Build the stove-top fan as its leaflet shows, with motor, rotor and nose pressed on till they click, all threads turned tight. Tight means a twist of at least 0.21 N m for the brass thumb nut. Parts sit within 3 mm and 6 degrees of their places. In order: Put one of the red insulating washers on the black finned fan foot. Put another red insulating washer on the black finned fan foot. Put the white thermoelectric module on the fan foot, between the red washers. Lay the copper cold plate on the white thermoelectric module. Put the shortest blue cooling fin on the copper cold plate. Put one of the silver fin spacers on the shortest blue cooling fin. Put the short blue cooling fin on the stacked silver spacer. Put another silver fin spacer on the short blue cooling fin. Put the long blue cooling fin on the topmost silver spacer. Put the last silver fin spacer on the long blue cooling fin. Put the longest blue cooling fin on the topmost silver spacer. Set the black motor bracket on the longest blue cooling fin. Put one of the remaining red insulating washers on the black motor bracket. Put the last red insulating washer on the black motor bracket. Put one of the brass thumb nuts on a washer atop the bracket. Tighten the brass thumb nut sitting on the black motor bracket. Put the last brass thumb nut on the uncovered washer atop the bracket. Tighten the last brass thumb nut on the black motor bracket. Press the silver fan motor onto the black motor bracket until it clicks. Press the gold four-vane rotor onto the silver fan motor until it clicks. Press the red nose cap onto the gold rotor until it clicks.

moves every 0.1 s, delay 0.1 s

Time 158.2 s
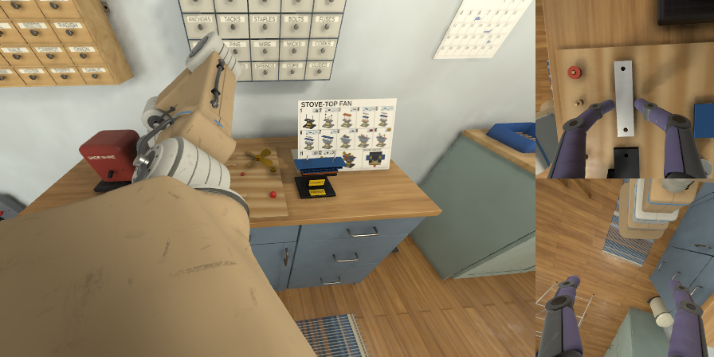C542 R582569217500600500457500590126t500426646i500574647e588498163 L409625363474597497493501600028t500523646i500478646e470524362 E565542

L499502499
hold
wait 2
Lt500496500i500504500
hold
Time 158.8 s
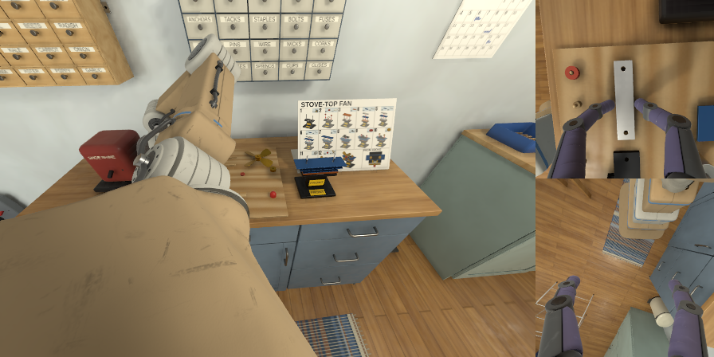C542 R582569217500600500457500590126t500426646i500574647e588498163 L409626363474597498493501600028t500523646i500478646e469524363 E565542

Lt500496500i500504500
Lt500496500i500504500
Lt500496500i500504500
Lt500499500i500501500
Lt500496498i500508497
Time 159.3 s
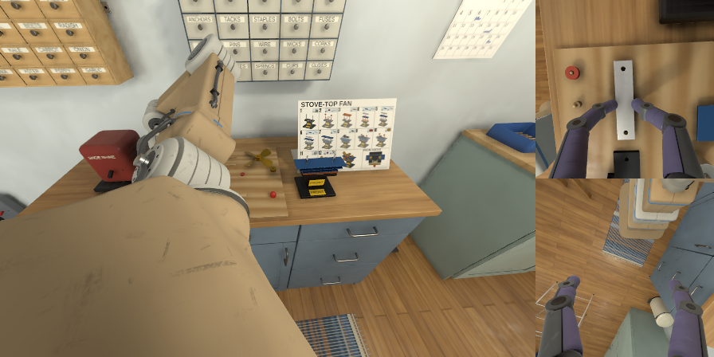C542 R582569217500600500457500590126t500426646i500574647e588498163 L409626363474597498493500600018t500517646i500483647e469524363 E565542

Lt500493498i500510497
Lt500493498i500511497
Lt500495498i500510496
L500499499t500494498i500511496
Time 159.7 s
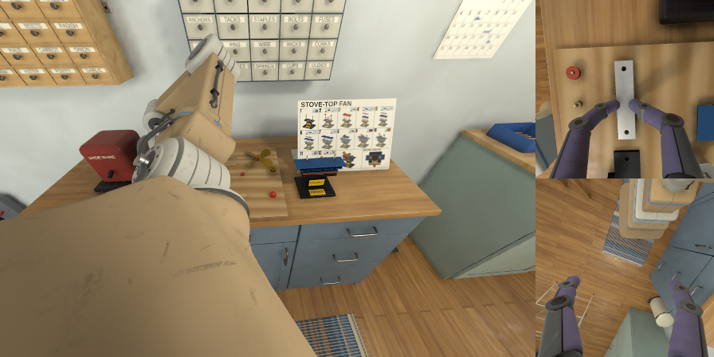C542 R582569217500600500457500590126t500426646i500574647e588498163 L409625363474597498493501600011t500514645i500486646e469524363 E565542

L500494499t500493497i500513495
L500490499500501500500t500492497i500514495
L501488499498504500500t500493497i500511495
L507485499495511500500t500494498i500509496e512489496
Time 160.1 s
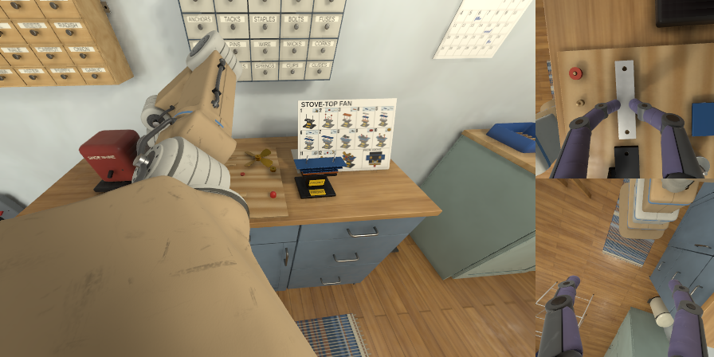C542 R582569217500600500457500590126t500426646i500574647e588498163 L409622363474597498494501600011t500514645i500486646e471523362 E565542

L516481500492521499500t500492497i500512495
L527479501490528499500t500491496i500514494
L539477503489533499500t500489495i500516493
L547478504488535499500t500487494i500518491
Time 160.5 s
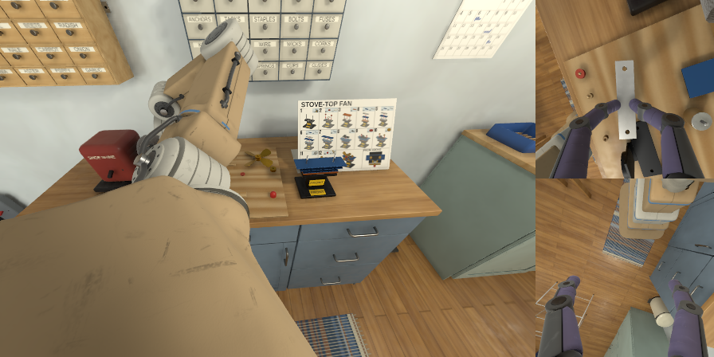C542 R582569217500600500457500590126t500426646i500574647e588498163 L418614364473596495528513595011t500515645i500487646e480518360 E565542

L551479504489535499500t500486494i500521490
L554480504489535498500
L556480503489535497500
L556480503490535496500e539485465
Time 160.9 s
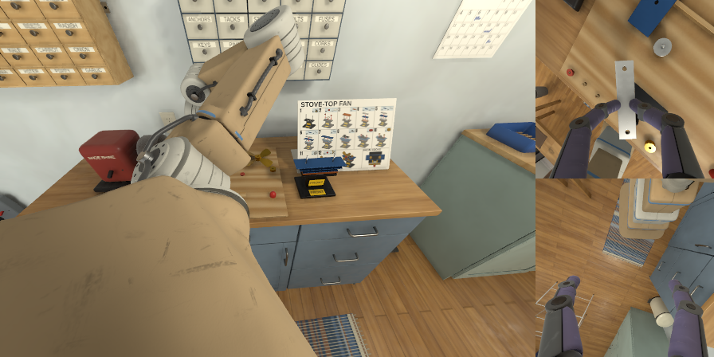C542 R582569217500600500457500590126t500426646i500574647e587498163 L440604366472596493572526564011t500514645i500487646e502514351 E565542

L556482503490535495500e531484465
L556482503491535494500
L555482503492535493500
L555482503493535492500
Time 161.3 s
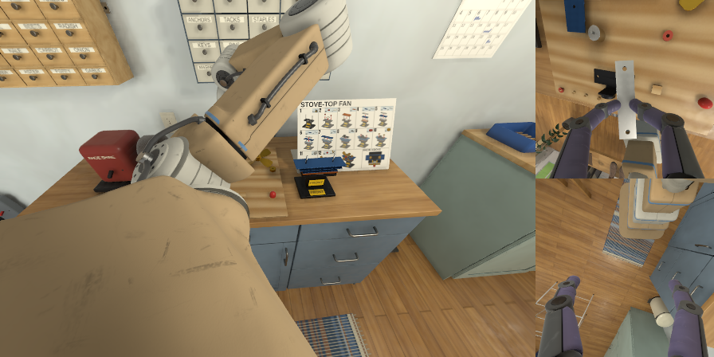C542 R582569217500600500457500590126t500426646i500574647e587498163 L465596368475597494595526515011t500515645i500487646e517509337 E565542

L554483502495535491500
L553484502496535490500
L553484501497535489500
L552485501499534488500e498484481
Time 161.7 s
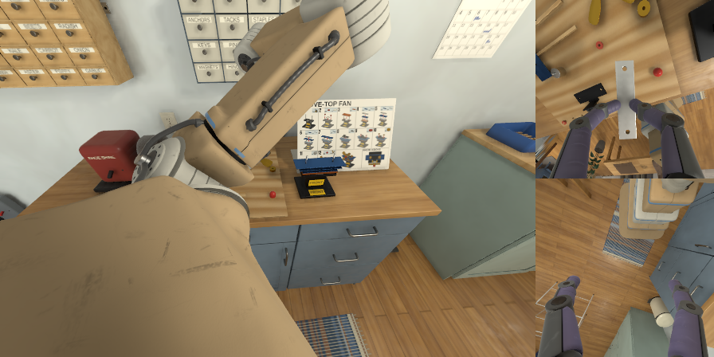C542 R582569217500600500457500590126t500426646i500574647e587498164 L486590369483599497594515468011t500515645i500487646e523504325 E565542

L552486500501534487500e496485483
L550487500503534486500e497488486
L550488500506534485500e497490488
L547490499507533486500e496491491
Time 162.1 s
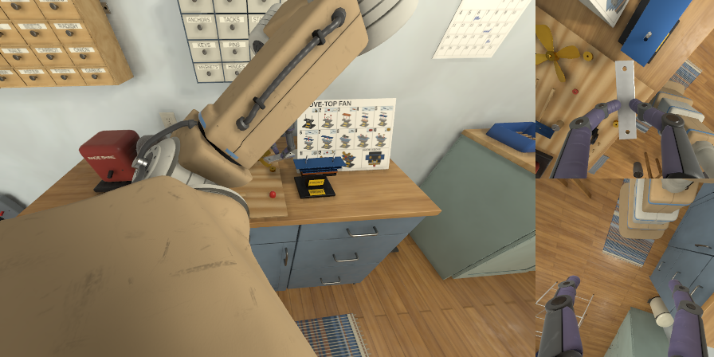C542 R582569217500600500457500590126t500426646i500574647e587498163 L512583370503600503562501421011t500515645i500487646e523499317 E565542

L544491499507533487500e491489495
L536495500505530489500e490491503
L522499501502523492500e491495510
L512503501501516494500e491496511
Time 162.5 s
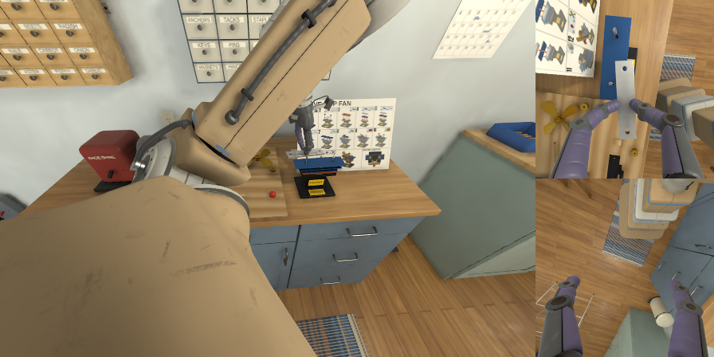C542 R582569217500600500457500590126t500426646i500574647e587498164 L529580370522597505520501402011t500515645i500487646e521495315 E565542

L504507500500508497500e493497507
L500506499e496498504
hold
hold
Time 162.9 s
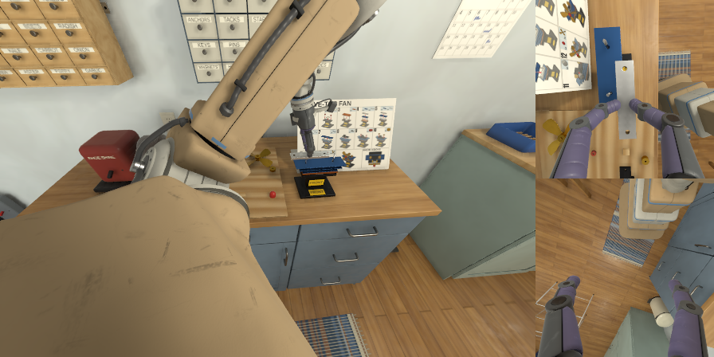C542 R582569217500600500457500590126t500426646i500574647e587498163 L532582370525597503509500400011t500515645i500487646e518495318 E565542

hold
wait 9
L507501505
L516502512
L524503518499500500500
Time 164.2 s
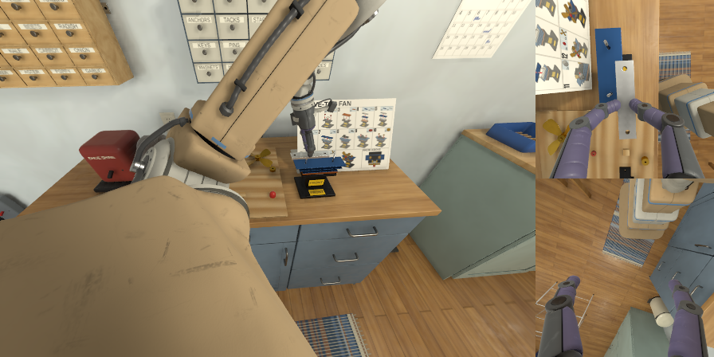C542 R582569217500600500457500590126t500426646i500574647e587498163 L532582371526597503510500400011t500515645i500487646e518495319 E565542

L527504520
L521507515
L513508509
L505505503
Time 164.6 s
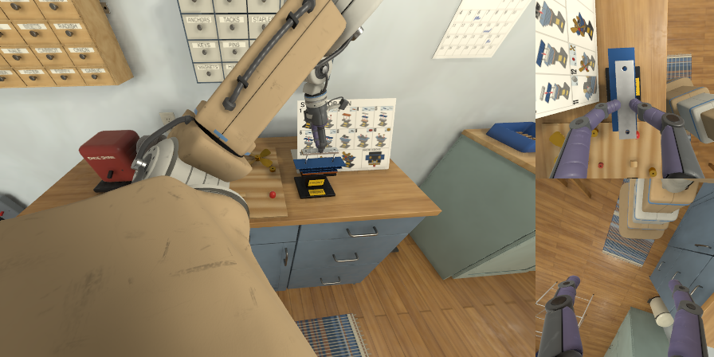C542 R582569217500600500457500590126t500426646i500574647e587498163 L543584379525597501510499400011t500515645i500487646e518500326 E565542

hold
hold
hold
L499501499
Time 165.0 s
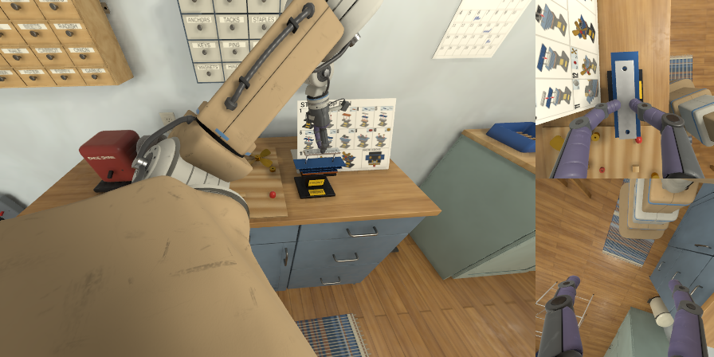C542 R582569217500600500457500590126t500426646i500574647e587498163 L545585381526597502510499400011t500515645i500487646e518501328 E565542

L499503499
L499505498
L499505498
L499505499
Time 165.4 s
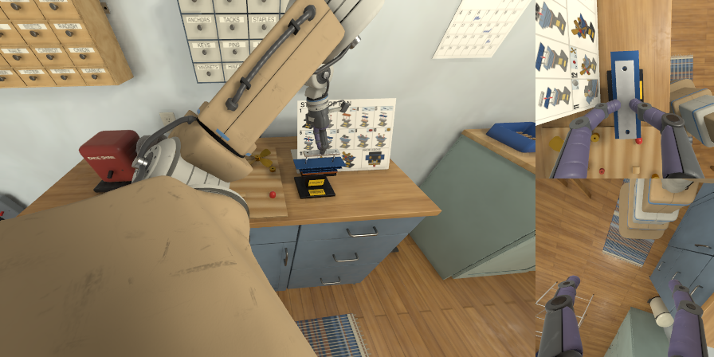C542 R582569217500600500457500590126t500426646i500574647e587498163 L545587380526597502510499400011t500515645i500487646e519502328 E565542

L499504499
L499502499
L498501499
L498502498500499500500
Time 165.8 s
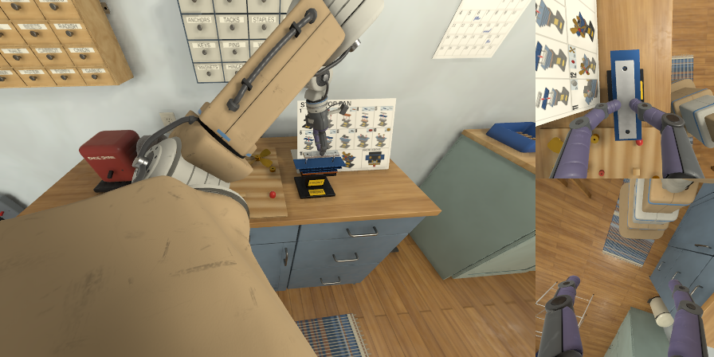C542 R582569217500600500457500590126t500426646i500574647e587498163 L545588381526597502510499400011t500515646i500487646e519502328 E565542

L499502497500500500500
L500501497500502500500
L501501498
L501501499500499500500
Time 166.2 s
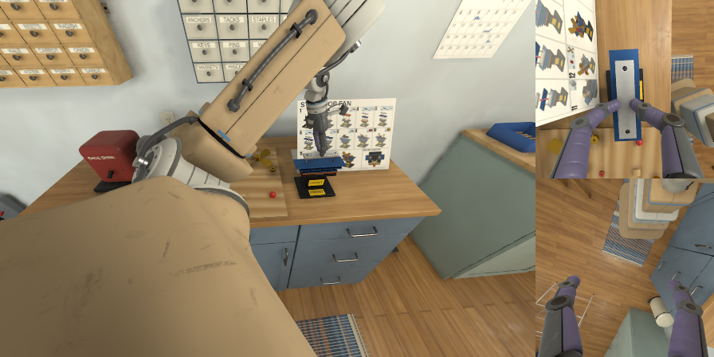C542 R582569217500600500457500590126t500426646i500574647e587498163 L545588380526597501509499400011t500515646i500487646e520503328 E565542

L500501499
L499501500500499500500
L498502500500501500500
L498502499501502500500
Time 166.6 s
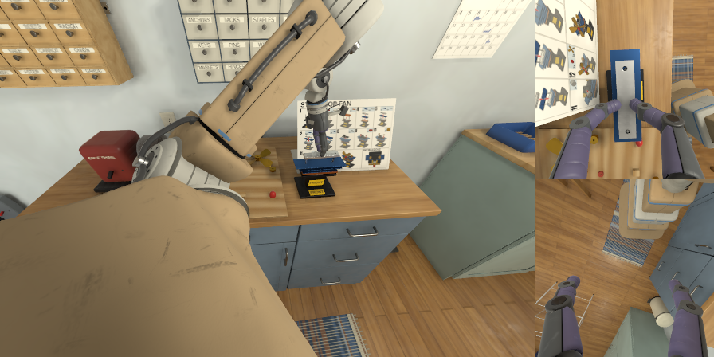C542 R582569217500600500457500590126t500426646i500574647e587498163 L545589381525597501510499401011t500515646i500487646e520503328 E565542

L498502499
L499503498500499500500
hold
hold
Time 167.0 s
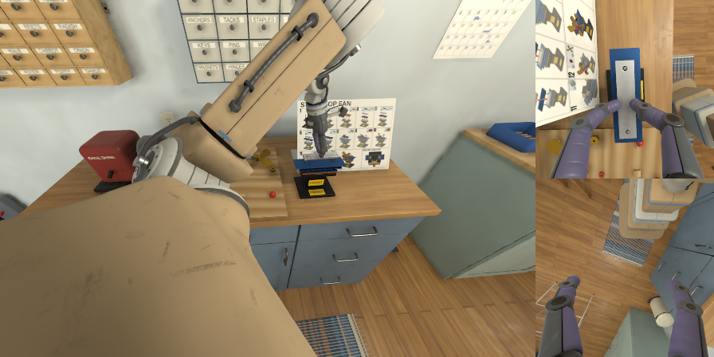C542 R582569217500600500457500590126t500426646i500574647e587498163 L545590381525597502509499400011t500515646i500487646e520504328 E565542

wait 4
L499500498
hold
hold
L499504499499500500500
L499509499498500501500
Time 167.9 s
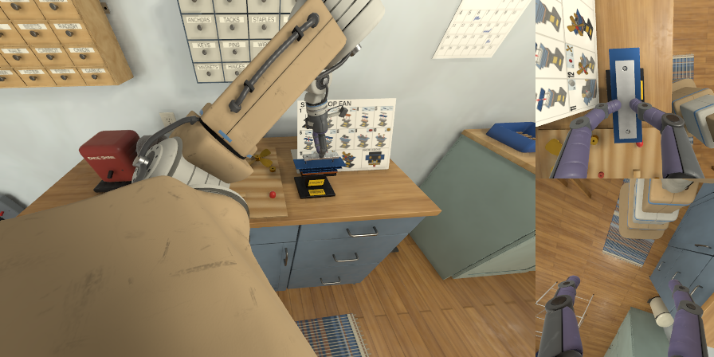C542 R582569217500600500457500590126t500426646i500574647e587498163 L545590380525597501509499400011t500515646i500487646e520504328 E565542

L500512499
L500511499
L499509498e499501502
L499506498e498500502
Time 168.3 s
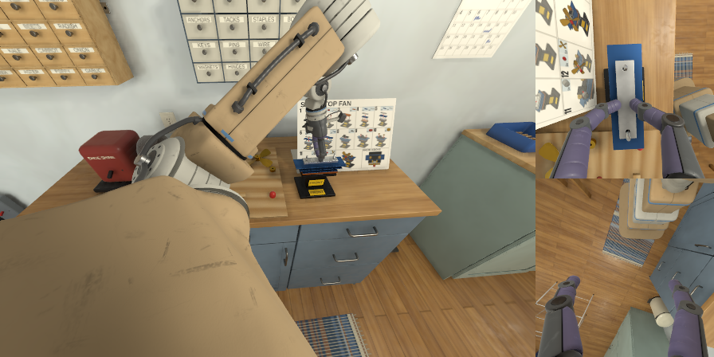C542 R582569217500600500457500590126t500426646i500574647e587498163 L545595381524597500509497400011t500515646i500487646e521506330 E565542

hold
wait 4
Lt500488494i500516492
L499499499t500502498i500501497
L499498499t500517501i500483501
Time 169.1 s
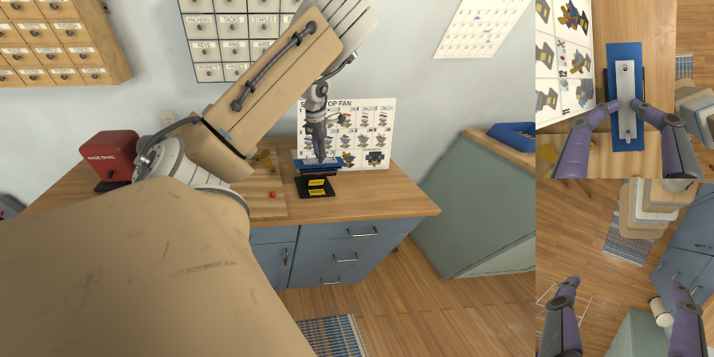C542 R582569217500600500457500590126t500426646i500574647e587498163 L545595381524597500509497400011t500515646i500487646e520506331 E565542

L498495499t500522501i500476502
L495491498499497500500i500478502
L488487499499493502500
L470488502500488504500
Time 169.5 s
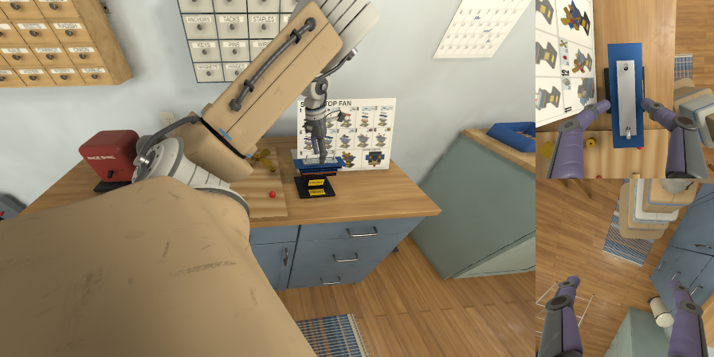C542 R582569217500600500457500590126t500426646i500574647e587498163 L544594381524597500510497401045t500533646i500471647e520505330 E565542

L451493505500483506500
L440499507501482507500
L433503508503481507500
L433505509504481506500e493496505
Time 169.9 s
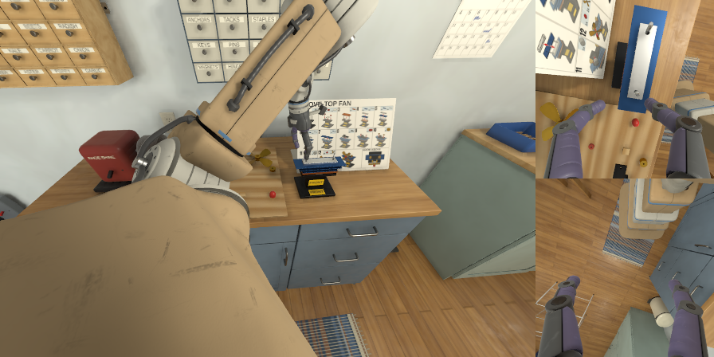C542 R582569217500600500457500590126t500426646i500574647e587498163 L525590383516599505533499406057t500537646i500463646e517501329 E565542

L433507509504481506500e490498510
L432508511504481505500e487501515
L433509512504481504500e484503520
L433510513504480503500e478503523
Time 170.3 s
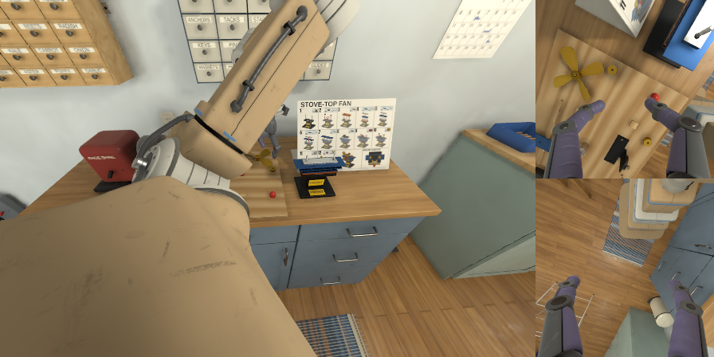C542 R582569217500600500457500590126t500426646i500574647e587498163 L496592388507599514559507419057t500537646i500463646e513500333 E565542

L434511514504480501500
L434511516505479500500
L435512517505479499500
L435513519504478497500
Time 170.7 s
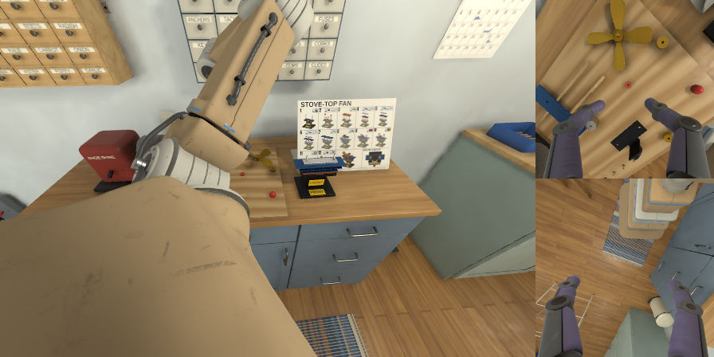C542 R582569217500600500457500590126t500426646i500574647e587498163 L467597395500598520580512441058t500537646i500463646e500503345 E565542

L436515521504478495500
L437516522504477494500
L439518523503477493500e437518514
L441522522502477493500e437523509
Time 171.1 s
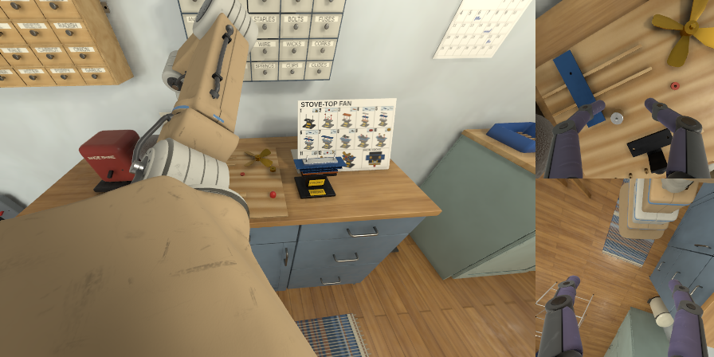C542 R582569217500600500457500590126t500426646i500574647e588498163 L440603404499597525595508471058t500537646i500463646e477509356 E565542

L447524519502478495500e446527505
L463521513502483497500e466525503
L480515507501489499500
L491508503501494500500
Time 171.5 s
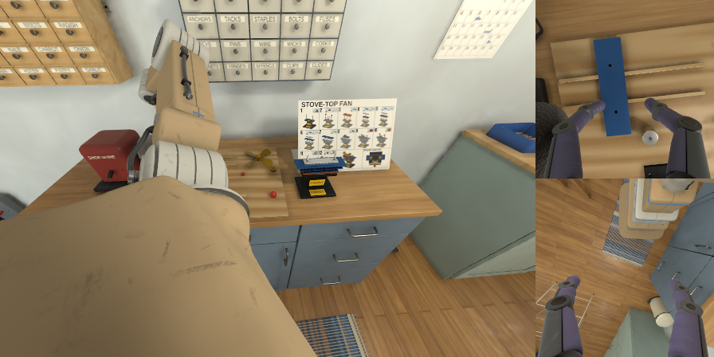C542 R582569217500600500457500590126t500426646i500574647e588498163 L418613412500597525600500502058t500537646i500463646e454520359 E565542

hold
Li500496500
Li500495500
Li500494500
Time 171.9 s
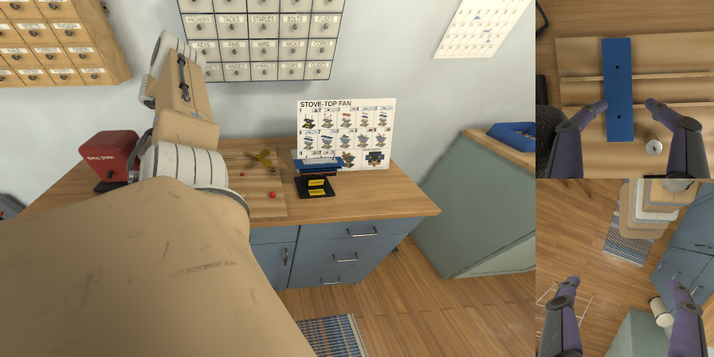C542 R582569217500600500457500590126t500426646i500574647e587498163 L416615414498597526600500508053t500537646i500468647e451523359 E565542

Li500492500
hold
Li500491499
L497499498t500503500i500487499
L501500499t500505500i500483498
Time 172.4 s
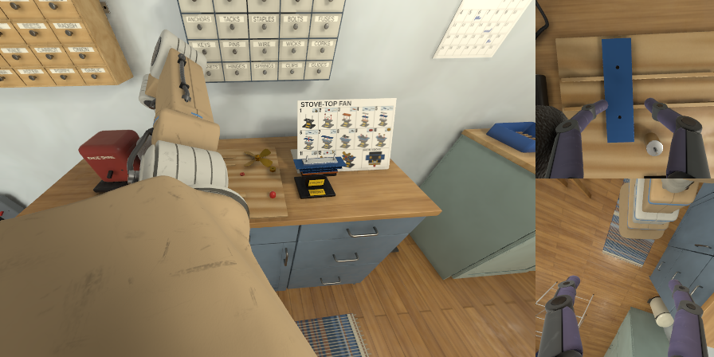C542 R582569217500600500457500590126t500426646i500574647e587498163 L416615414498597526600500507054t500537646i500467647e451522359 E565542

L504502501i500483498
L503506502i500485498
L500509502
L498511501
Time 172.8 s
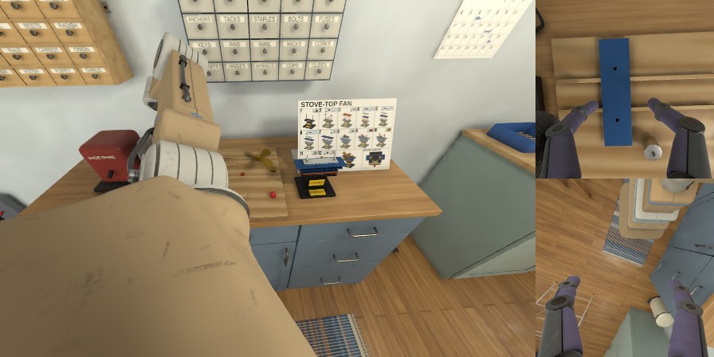C542 R582569217500600500457500590126t500426646i500574647e588498163 L417617415498597526600500508074t500542646i500452646e452523360 E565542

L497511501i500498500
L497510501i500501500
L497510501i500505501
L497509500i500508501
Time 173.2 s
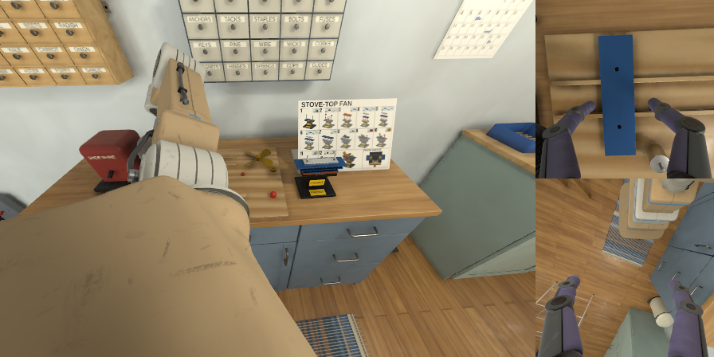C542 R582569217500600500457500590126t500426646i500574647e588498163 L416622416498597526600500507076t500542646i500449645e450527360 E565542

L497508500i500508501
L497506500
L498505500
L499503499
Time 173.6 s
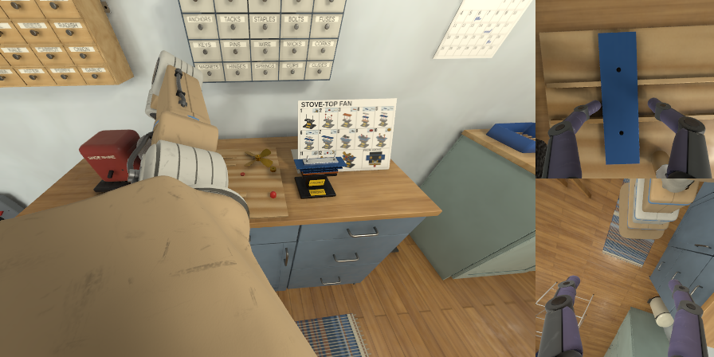C542 R582569217500600500457500591126t500426646i500574647e588498163 L415625416499597526600499507069t500542646i500457646e448531360 E565542

hold
hold
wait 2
Lt500496500i500505500
hold
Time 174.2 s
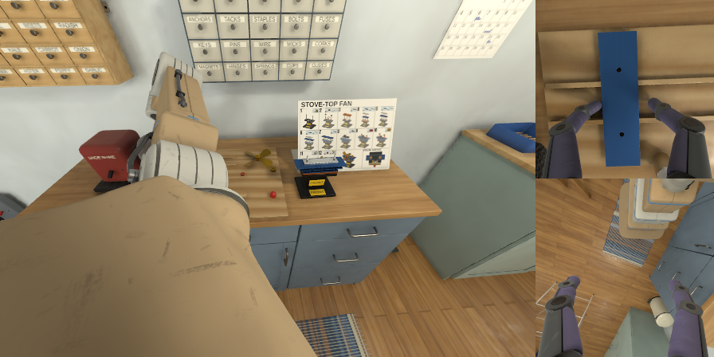C542 R582569217500600500457500590126t500426646i500574647e588498163 L415625416499597526600500507068t500542646i500458646e448531360 E565542

L500499499t500495500i500505500
Lt500495500i500499500
Lt500495500
Lt500495500i500498500
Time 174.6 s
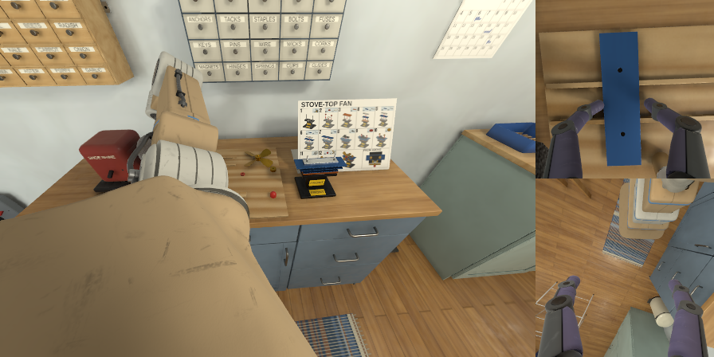C542 R582569217500600500457500590126t500426646i500574647e588498163 L415625416499597526600500507058t500536646i500461647e448531360 E565542

Lt500495500
Lt500495500
Lt500495500
Lt500495500
